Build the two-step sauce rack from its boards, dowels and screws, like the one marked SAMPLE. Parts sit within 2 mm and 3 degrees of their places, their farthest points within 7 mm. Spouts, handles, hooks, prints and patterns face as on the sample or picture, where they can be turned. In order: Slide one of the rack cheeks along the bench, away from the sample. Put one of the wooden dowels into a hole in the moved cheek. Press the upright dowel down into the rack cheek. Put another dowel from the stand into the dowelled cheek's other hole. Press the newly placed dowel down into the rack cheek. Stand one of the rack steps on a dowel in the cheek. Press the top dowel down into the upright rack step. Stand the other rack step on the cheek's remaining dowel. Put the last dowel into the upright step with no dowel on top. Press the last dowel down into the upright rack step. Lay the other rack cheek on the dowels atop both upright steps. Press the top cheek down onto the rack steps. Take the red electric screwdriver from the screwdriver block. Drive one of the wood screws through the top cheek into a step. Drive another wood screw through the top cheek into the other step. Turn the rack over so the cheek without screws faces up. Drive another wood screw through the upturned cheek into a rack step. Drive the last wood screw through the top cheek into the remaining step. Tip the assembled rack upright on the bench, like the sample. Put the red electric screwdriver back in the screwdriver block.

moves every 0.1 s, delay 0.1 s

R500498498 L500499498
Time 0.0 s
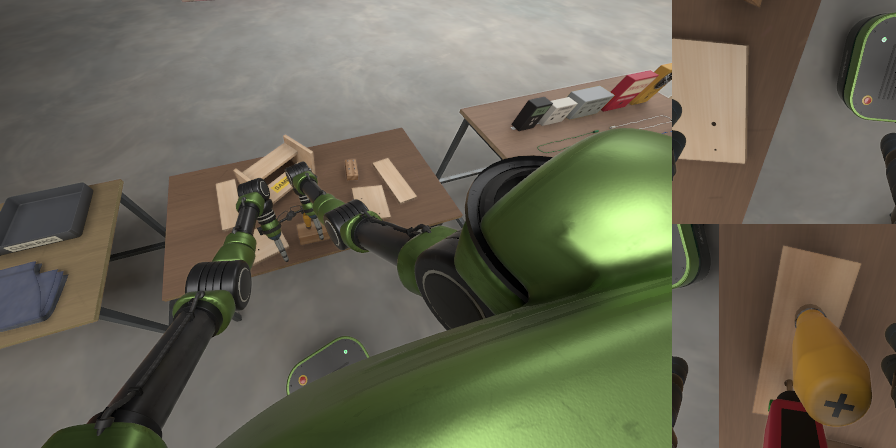C559 R480715382500600500449500586126t500425646i512574647m488574647e512629327 L449704354500600500551500414126t500575645i512426647m488426647e445622286 E470559

E510501
E536502
E568504
E594505
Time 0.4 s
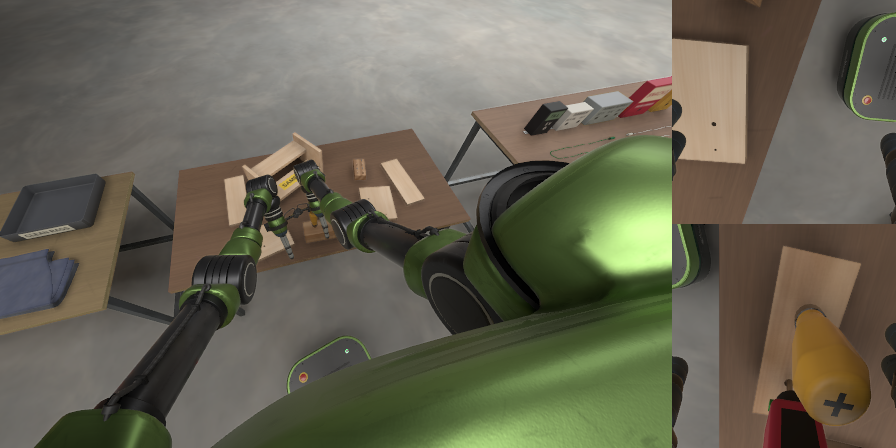C559 R505715384500600500465500594126t500425646i512574647m488574647e527629324 L470704361500600500535500406126t500575645i512426647m488426647e455622296 E479559

R500499498 E601505
E586505
E555503
hold
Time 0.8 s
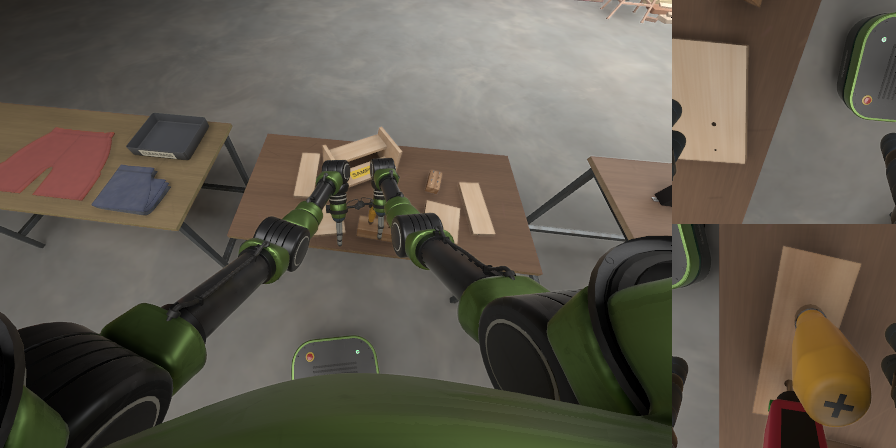C560 R556715375500600500498500600126t500425646i512574647m488574647e557628312 L515704366500600500502500400126t500575645i512426647m488426647e479621308 E499560

hold
hold
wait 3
L497498501501498499500
L494497506503496498500
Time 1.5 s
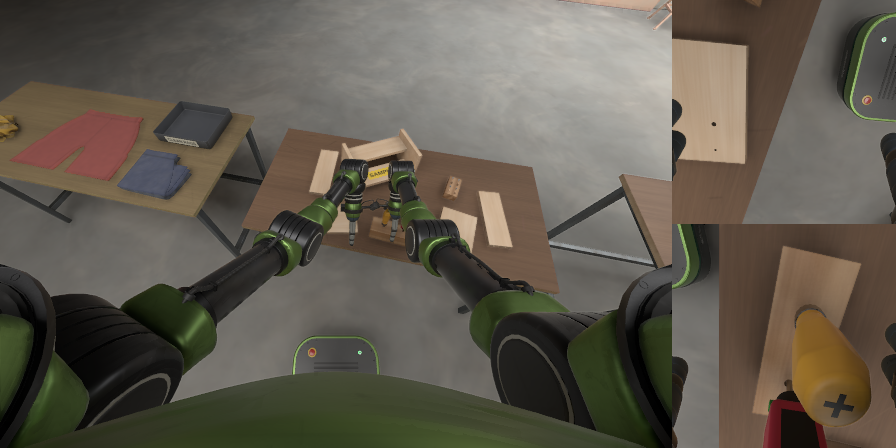C560 R558715374500600500500500600126t500425646i512574647m488574647e558628310 L518704365500600500500500400126t500575645i512426647m488426647e480621309 E500560

L488496514505492496500
L482495522507489494500
R498498500502501500500 L474493530509484492500
R496497503504503501500 L468491534510481490500
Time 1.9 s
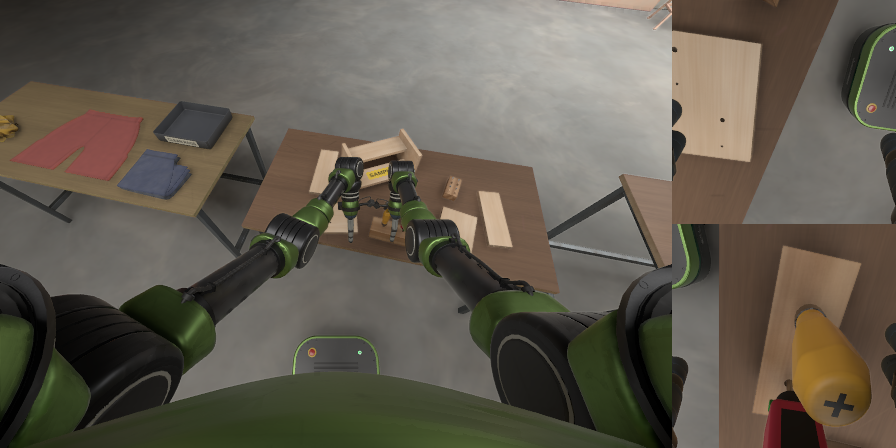C560 R558715374500600500500500600126t500425646i512574647m488574647e558628310 L514703370504600505509505400126t500575645i512426647m488426647e475625308 E500560

R492494508507506502500 L461487536511479489500
R488491514510508504500 L457485535511479489500
R485487519513512505500 L454482533511478489500
R483484522516514507500 L451479531510478489500
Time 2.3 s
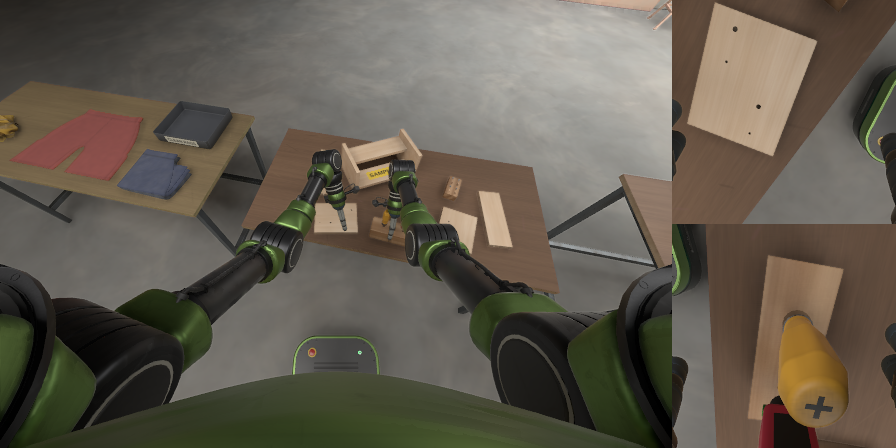C560 R556713378498600507506493600126t500425646i512574647m488574647e558631307 L503699382513598518531513406126t500575645i512426647m488426647e465630306 E500560

R483479522517516508500 L448477528510478489500
R483476520516517509500 L445475525510478489500
R485472518515517510500 L442473520510478489500
R487469516515517511500 L439470516511478489500
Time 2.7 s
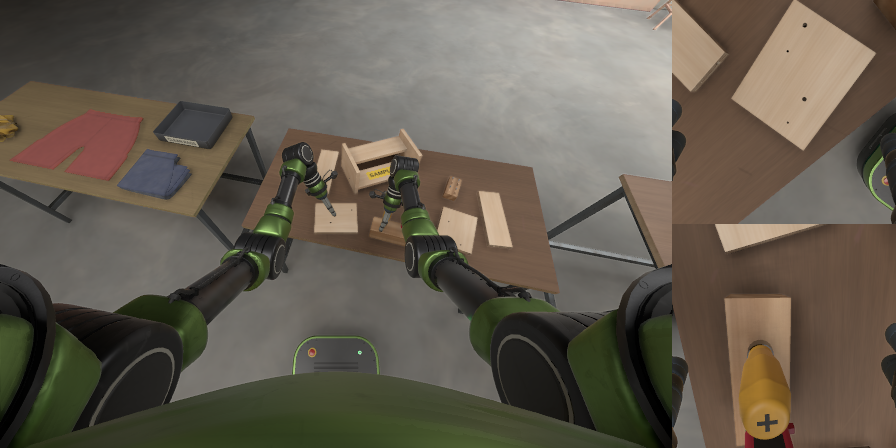C560 R550706386492596527527476593126t500425646i512574647m488574647e559636301 L485691393519592534557518420126t500575645i512426647m488426647e455636302 E500560

R490466513514517512500 L437468511511478489500
R493464510513518513500 L436466507511478489500
R498461507513518514500 L436464501510479489500
R502459505512518514500 L436462497510479490500
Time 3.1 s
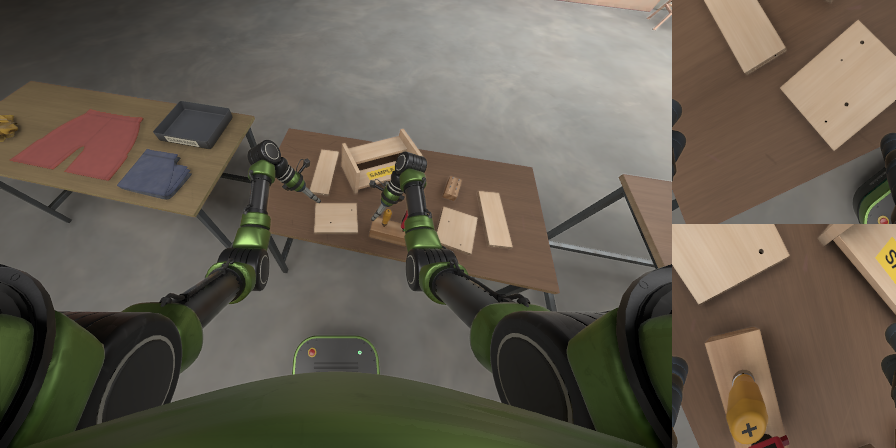C560 R548695391486589543548468582126t500425646i512574647m488574647e561641294 L466681396520585548576518438126t500575645i512426647m488426647e446641294 E500560

R506457501511518515500 L437461491510480490500
R511456499511518515500 L438460486511480490500
R516454495510518515500 L440459481511481490500
R521453492510518515500 L442457477511482491500
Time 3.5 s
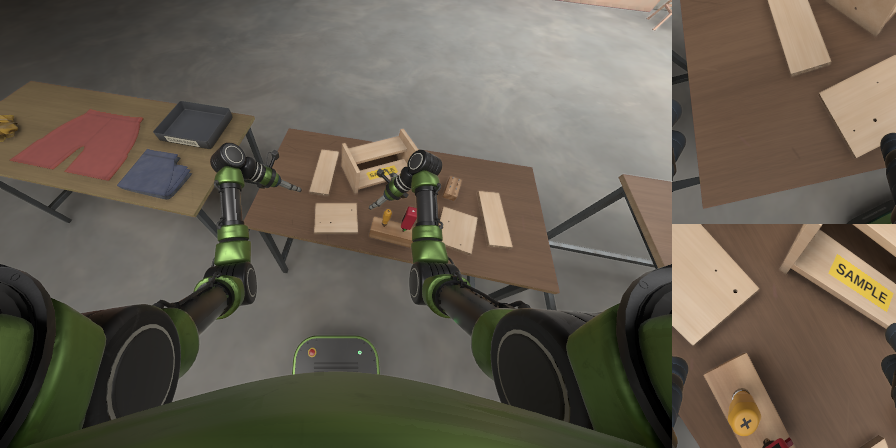C560 R550684392483582555565468569126t500425646i512574647m488574647e563645287 L448670394517578560588515455126t500575645i512426647m488426647e439646285 E500560

R526452489509518515500 L445456472511483491500
R531452486509518515500 L448456468511484492500
R536452482509518515500 L452456464511484492500
R540452478508519515500 L455455460511485492500
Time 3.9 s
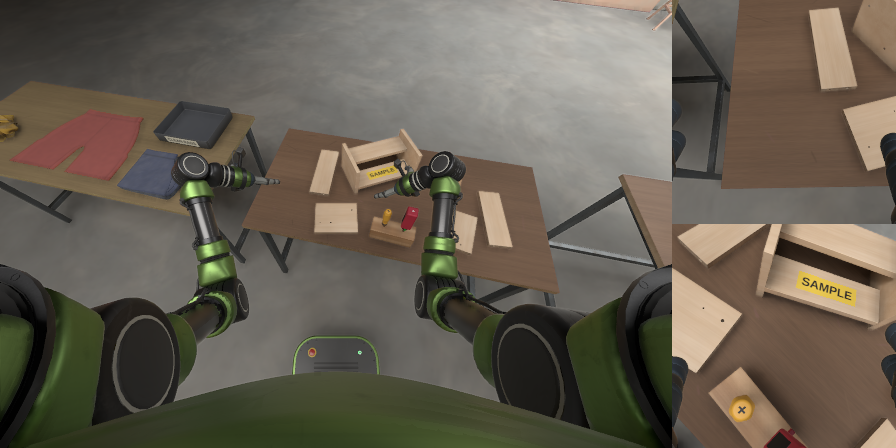C560 R559667388483572567584475549126t500425646i512574647m488574647e566649279 L429655385512568572597509476126t500575645i512426647m488426647e436649275 E500560

R543452475508519514500 L459455457511485493500
R545453472508518513500 L462455454511486493500
R546455469508518513500 L468457455510487494500
R547457467508517512500 L474461458509489495500
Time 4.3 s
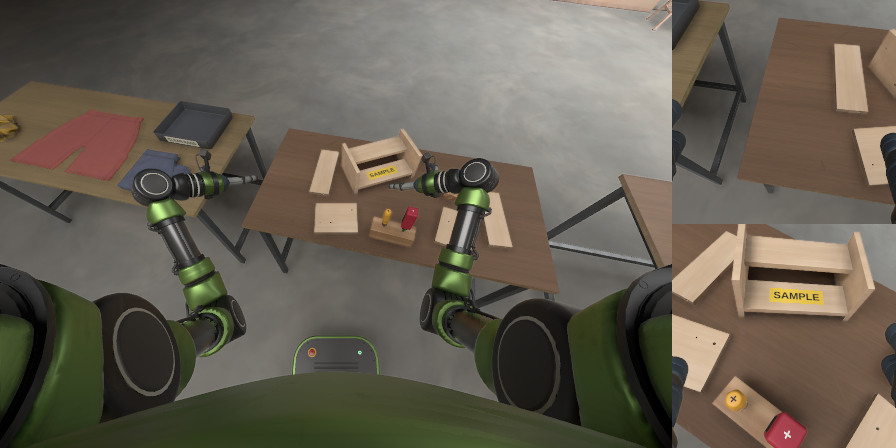C560 R573652381487564576594485529126t500425646i512574647m488574647e569651271 L416641372505558581600503492126t500575645i512426647m488426647e435652265 E500560

R547459465508517511500 L482470466507492497500
R546461464507516510500 L488479476505494498500
R542464464507515509500 L494488486503497499500
R537469466506514508500 L497494493
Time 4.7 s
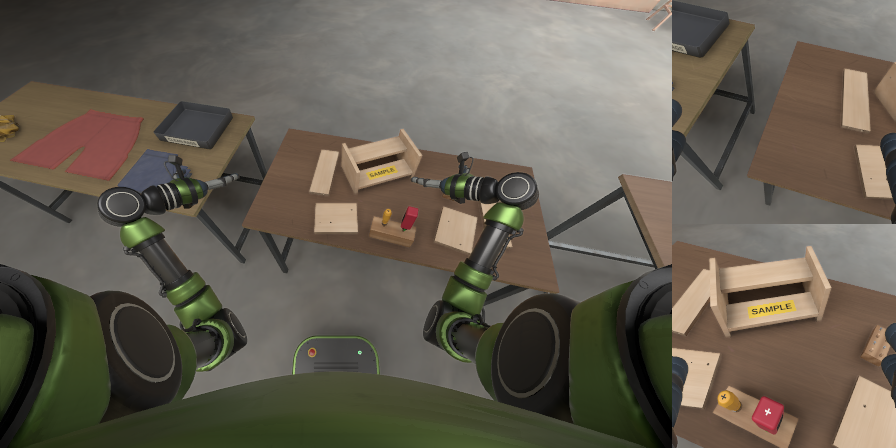C560 R588639371494556582599495511126t500425646i512574647m488574647e570653264 L411633364500553585600500500126t500575645i512426647m488426647e436653261 E500560

R528476473505511506500
R520483481503508504500
R511490488
hold
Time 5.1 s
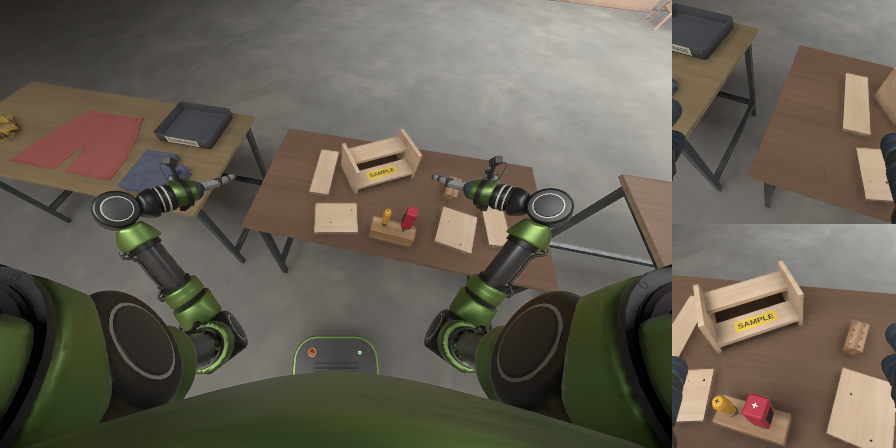C560 R595633364499553585600500501126t500425646i512574647m488574647e571653261 L411632363500553585600500500126t500575645i512426647m488426647e436653260 E500560

R502498497
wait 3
L500499498
R500498498 L500498497
hold
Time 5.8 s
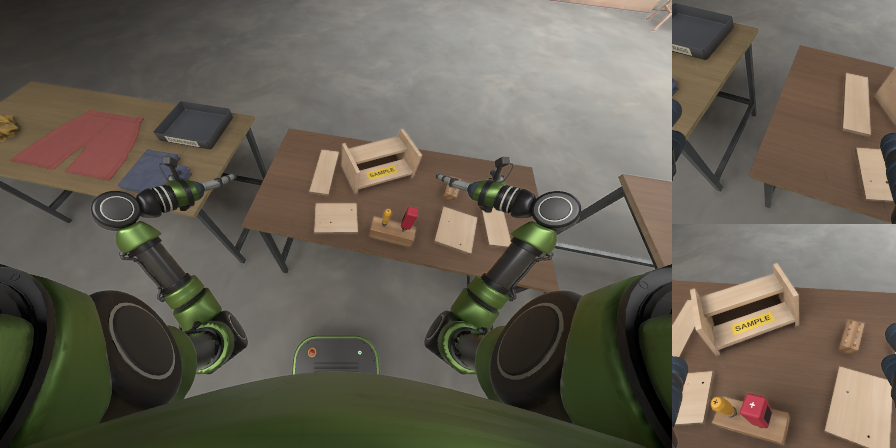C560 R596632363500553585600500500126t500425646i512574647m488574647e571653260 L411632363500553585600500500126t500575645i512426647m488426647e436653260 E500560

hold
hold
hold
B502501499
B507502497
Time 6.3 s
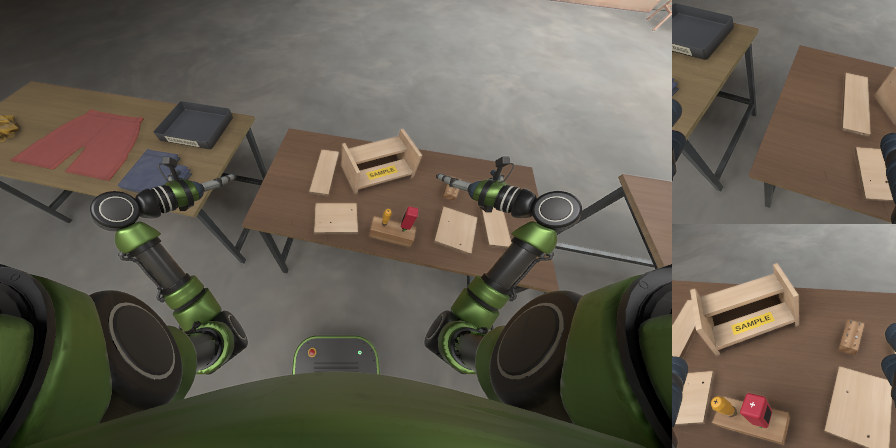C560 R596632363500553585600500500126t500425646i512574647m488574647e571653261 L411632363500553585600500500126t500575645i512426647m488426647e436653260 E500560

R500500499 B516504494
B524507491
B532509489
B539511486
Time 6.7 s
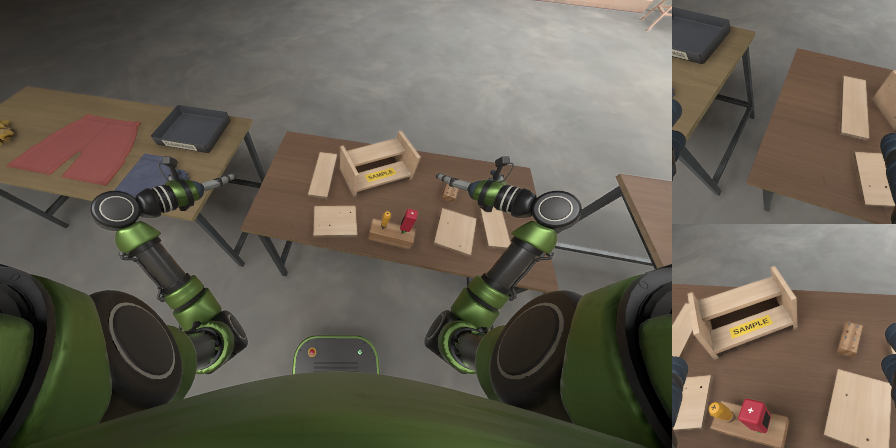C560 R596632364500552585600500500126t500425646i512574647m488574647e570653264 L411632364500552585600500500126t500575645i512426647m488426647e435654265 E500560

B546512484
B550513482
B554514480
B556515479
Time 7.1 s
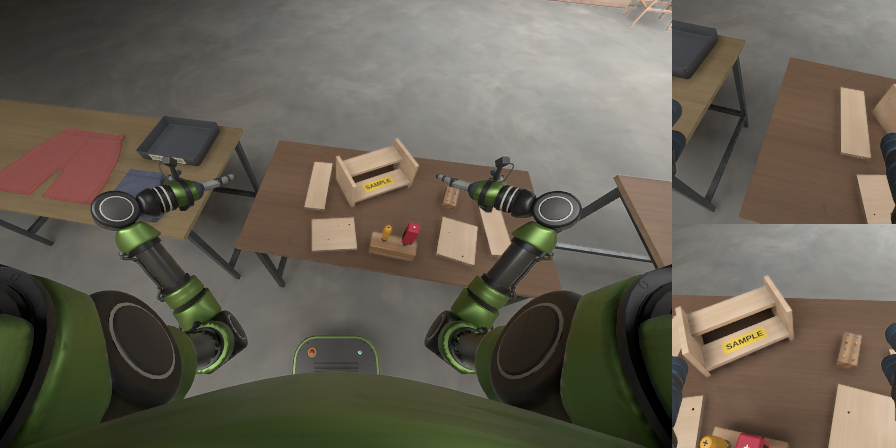C560 R596632363500553585600500500126t500425646i512574647m488574647e571653261 L411632363500553585600500500126t500575645i512426647m488426647e436653261 E500560

B558516479
B558515479
B557515479
B555514480
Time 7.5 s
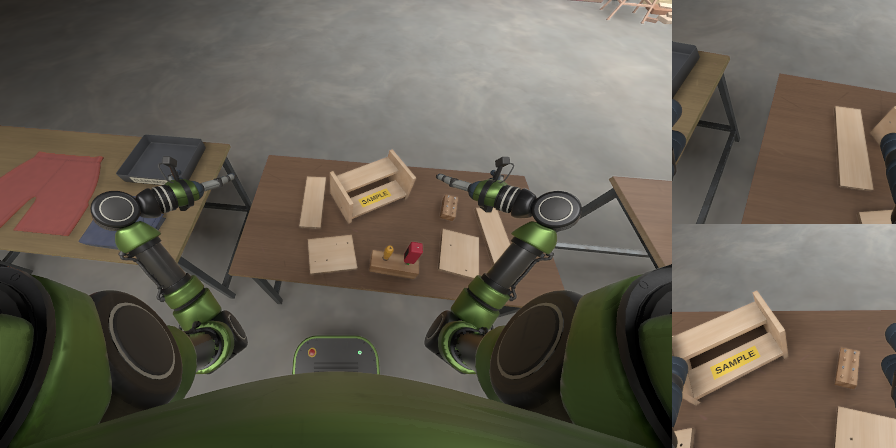C560 R596632363500553585600500500126t500425646i512574647m488574647e571653260 L411632363500553585600500500126t500575645i512426647m488426647e436653260 E500560

B552514481
B547513483
B540511485
B534509487
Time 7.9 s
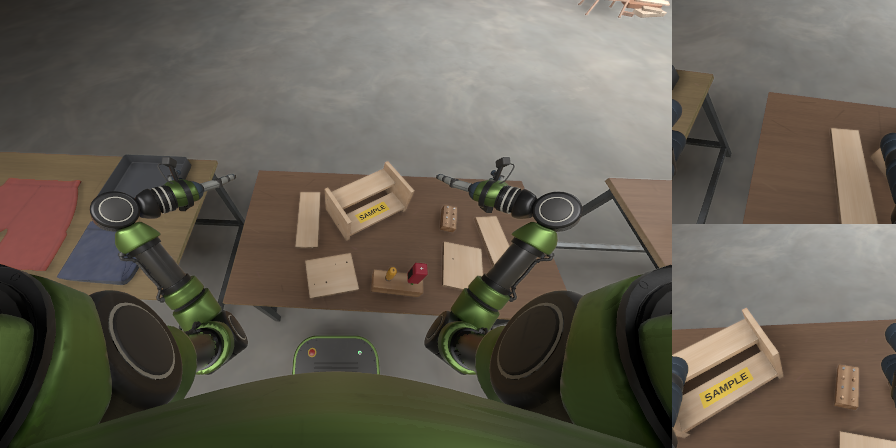C560 R596632362500553585600500500126t500425646i512574647m488574647e570653260 L411632362500553585600500500126t500575645i512426647m488426647e436653261 E500560

B527507490
B519505493
B510503496
hold
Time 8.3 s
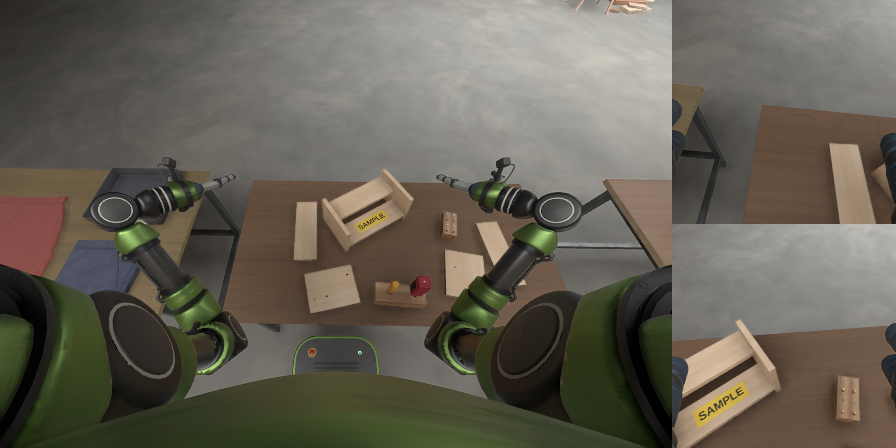C560 R596632362500553585600500500126t500425646i512574647m488574647e571653258 L411632362500553585600500500126t500575645i512426647m488426647e436653258 E500560

hold
hold
hold
hold
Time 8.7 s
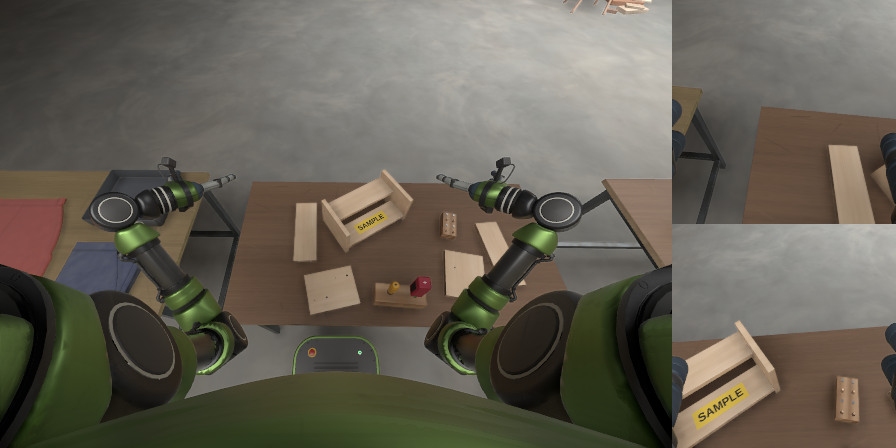C560 R596632363500553585600500500126t500425646i512574647m488574647e570653261 L411632363500552585600500500126t500575645i512426647m488426647e436654261 E500560

hold
hold
hold
hold
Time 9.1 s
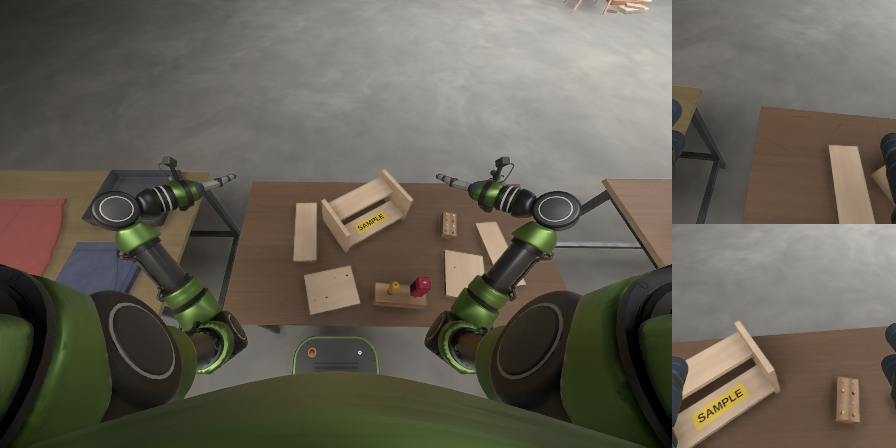C560 R596632363500553585600500500126t500425646i512574647m488574647e571653260 L411632363500553585600500500126t500575645i512426647m488426647e436653260 E500560

hold
Lt500504498i500496498m500496498
Lt500513493i500487493m500487493
Lt500522486i500478487m500478487
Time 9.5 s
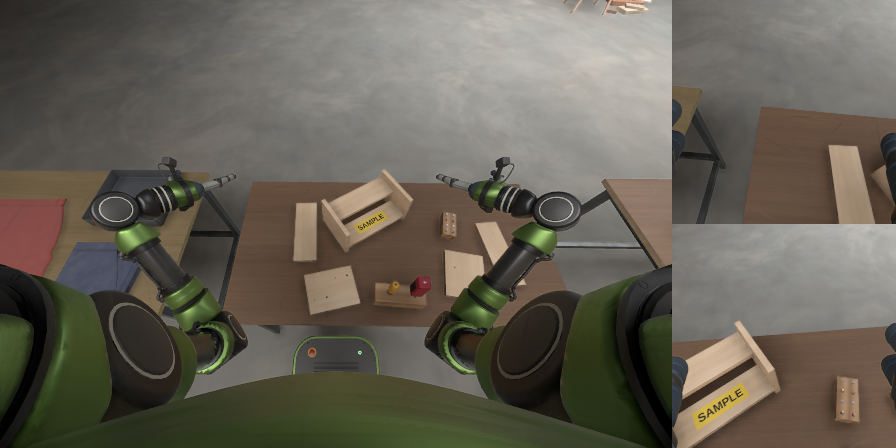C560 R596632363500553585600500500126t500425646i512574647m488574647e571653260 L411632363500553585600500500126t500580643i512422644m488422644e436653260 E500560

Lt500523484i500476485m500476485
Lt500516488i500483488m500483488
Lt500508493
hold
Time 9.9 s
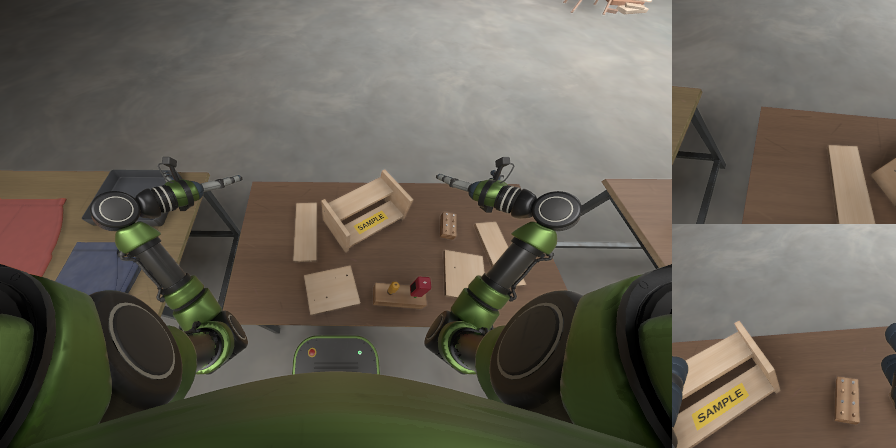C560 R596632363500553585600500500126t500425646i512574647m488574647e571653260 L411632363500553585600500500126t500602628i512399630m488399630e436653260 E500560

hold
Rt500503500i500497500m500497500 L504503498499501500500t500497502i500504502m500504502
Rt500512500i500489500m500489500 L508508497498503501500t500494504i500506503m500506503
Ri500488500m500488500 L518518493496505502500
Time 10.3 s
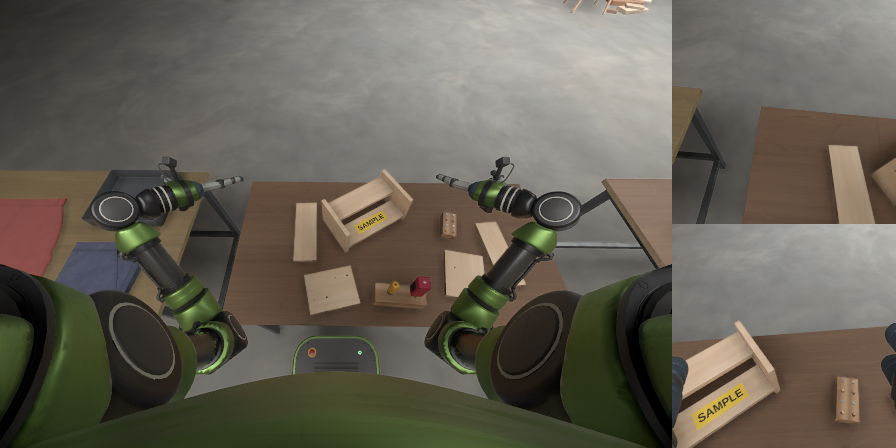C560 R596632363500553585600500500126t500427646i512571647m488571647e571653260 L411632363500553585600500500126t500601628i512400631m488400631e436654260 E500560

Rt500511499i500489499m500489499 L526527490494508503500t500496503i500502502m500502502
Rt500511499i500490499m500490499 L536537486491511504500t500499500
Rt500511500i500489500m500489500 L542543484490513505500
Rt500512500i500488500m500488500 L546547482488514506500t500501499i500501500m500501500
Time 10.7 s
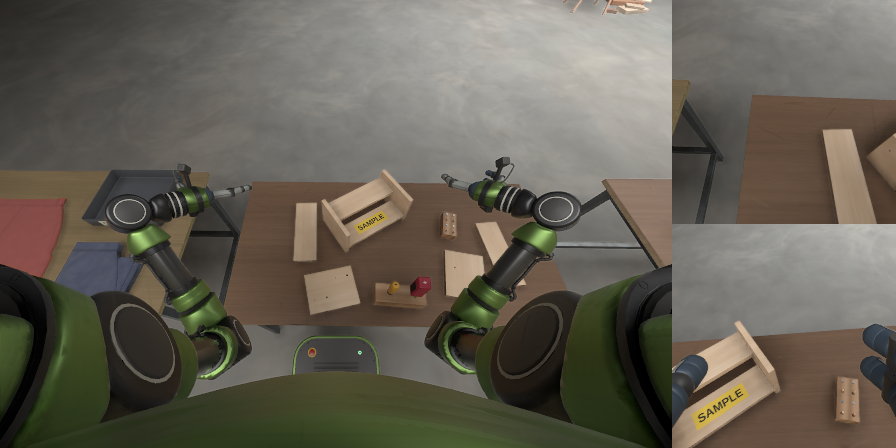C560 R596632363500553585600500500096t500443645i512556646m488556646e571653260 L420641360505559581600503491126t500596632i512403633m488403633e441655256 E500560

Rt500513500i500487500m500487500 L548548481488514506500t500502499
Rt500512500i500488500m500488500 L548549480488515507500
Rt500501500i500499500m500499500 L547550480488516507500
Rt500511499i500492500m500492500 L547550479487516508500
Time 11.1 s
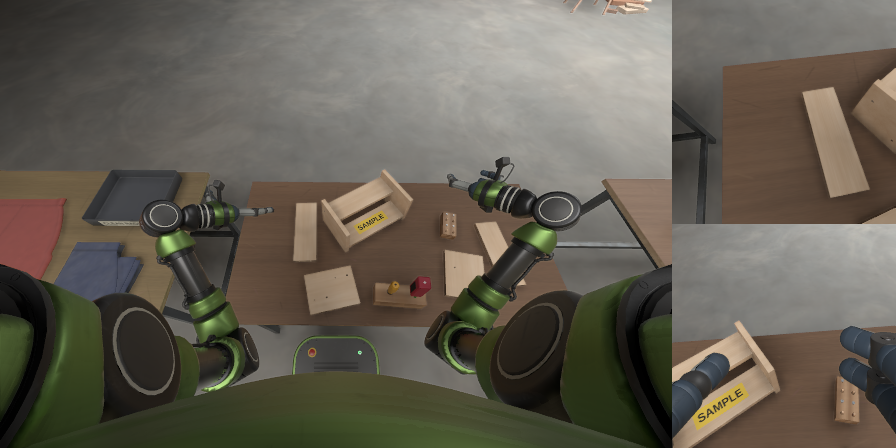C560 R596632363500553585600500500067t500457645i512542647m488542647e571653260 L437659354513570570596509473126t500597631i512404633m488404633e446655249 E500560

Rt500504500i500496500m500496500 L546550479487516508500
Rt500505500i500495500m500495500 L546551479487517508500
Rt500511498i500491499m500491499 L545551480487517509500
Rt500523494i500482497m500482497 L544552480486518509500
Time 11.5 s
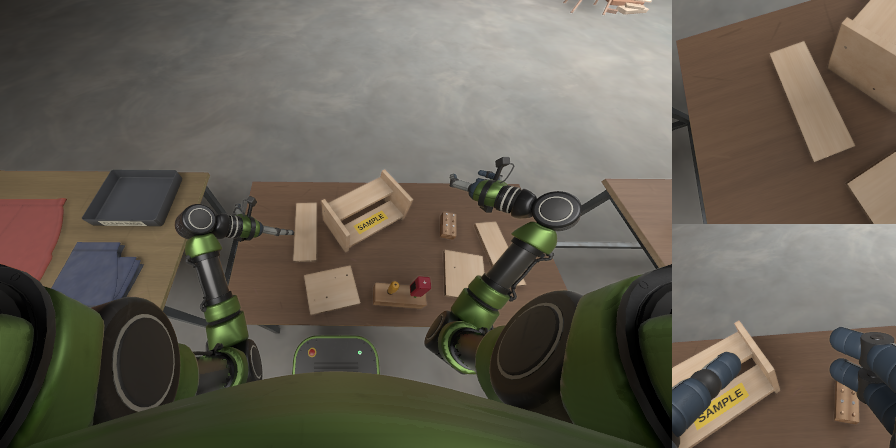C560 R596632363500553585600500500054t500465645i512536646m488536646e570653260 L451675347518581557588512455126t500597631i512404633m488404633e448655245 E500560

Rt500498500i500501500m500501500 L543552480486518510500
Rt500490502i500506501m500506501 L542553479486519510500
L542553478487519510500
L542553477487519510500
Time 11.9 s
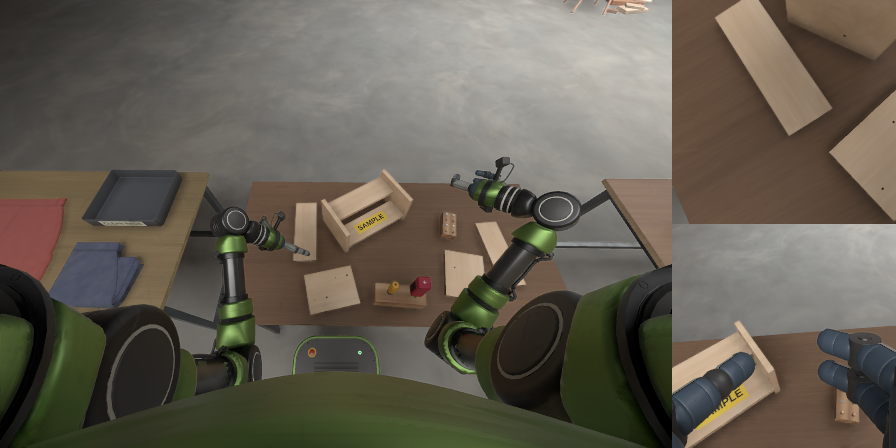C560 R596632363500553585600500500051t500466645i512534646m488534646e570653260 L463690342518589542578513439126t500597631i512404633m488404633e448655245 E500560

L542553476487519510500
L541553475488520510500
L541553473488520509500
L540552472488520509500
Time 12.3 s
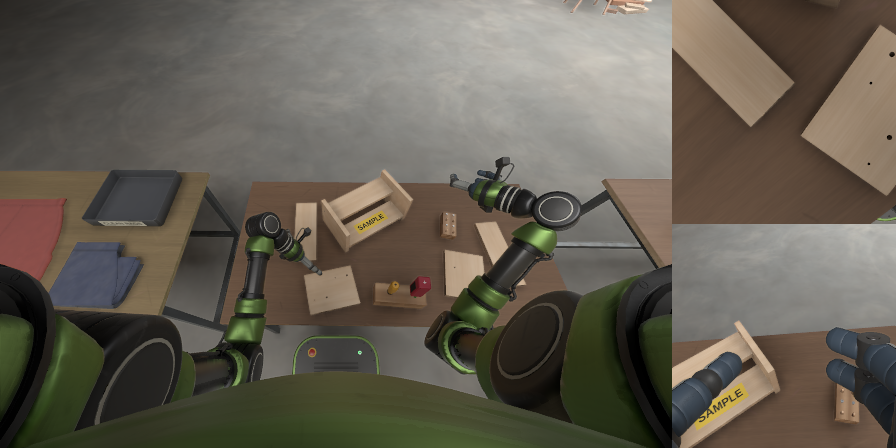C560 R596632363500553585600500500056t500463645i512536647m488536647e570653260 L478709333514596524560511421126t500597631i512404633m488404633e448655248 E500560

L539552471488520509500
L538552469489520510500
L537550468490520509500
L534547468491520509500
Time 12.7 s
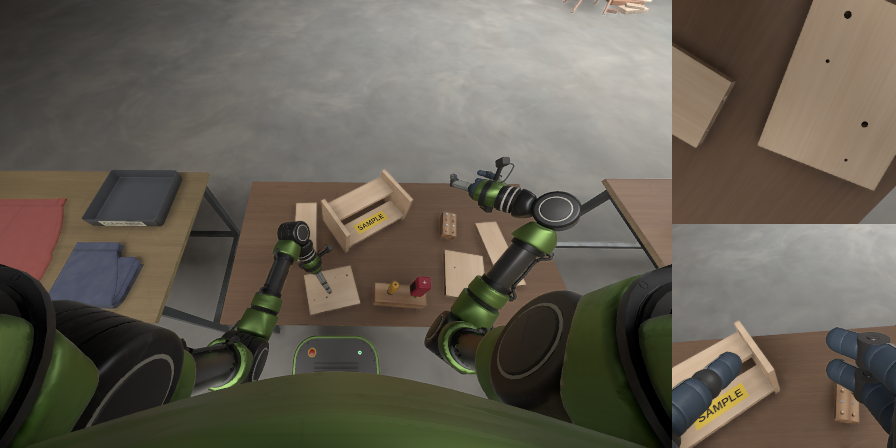C560 R596632363500553585600500500056t500463645i512536647m488536647e570653260 L489724325508599511543507410126t500597631i512404633m488404633e451655254 E500560

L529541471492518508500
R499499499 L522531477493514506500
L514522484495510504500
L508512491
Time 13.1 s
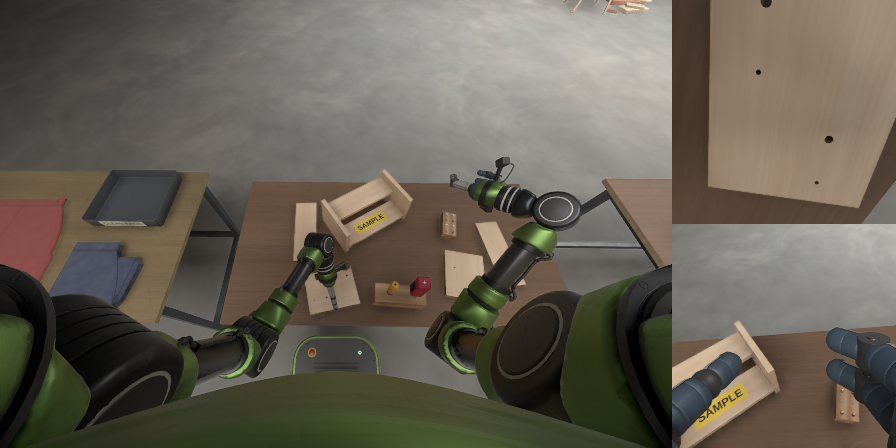C560 R596632363500553585600500500056t500463645i512536647m488536647e570653260 L497737317501600502525501403126t500597631i512404633m488404633e455654260 E500560

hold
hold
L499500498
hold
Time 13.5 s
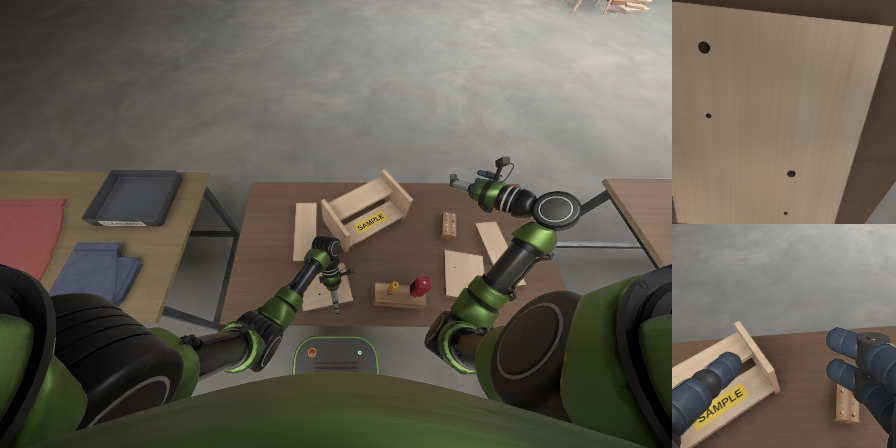C560 R596632363500553585600500500056t500463645i512536647m488536647e570653260 L499739315500600500522500402126t500597631i512404633m488404633e456654261 E500560

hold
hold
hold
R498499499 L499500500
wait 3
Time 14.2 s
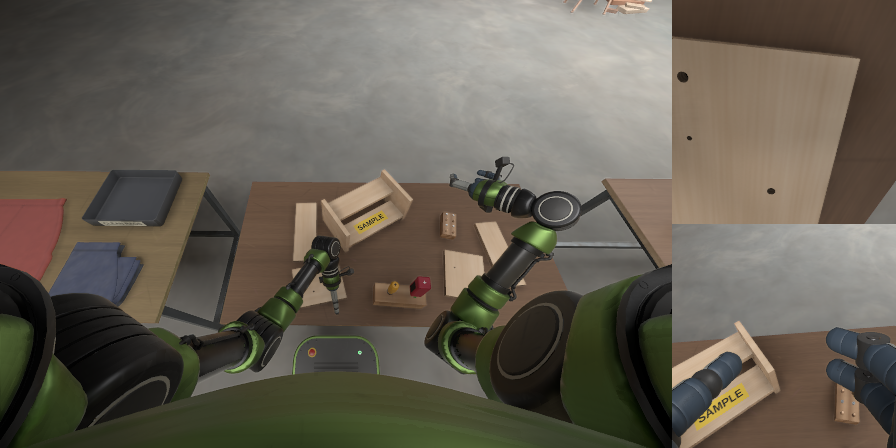C560 R595632363500553585600500500056t500463645i512536647m488536647e570653260 L499739315500600500522500402126t500597631i512404633m488404633e456654261 E500560

L498500507
L497499515
L496499521500501500500
L496499523
